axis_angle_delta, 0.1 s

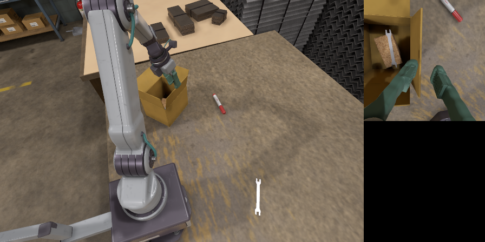R 383 -186 243, 4 -27 -96, -88 -46 9, 22. Camera -170 -101 741, 58 -10 -81, -28 -96 -9

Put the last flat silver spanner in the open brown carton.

position: -5.5 -3.3 -0.5; rotation: -0.23 0.05 -0.97 17.0
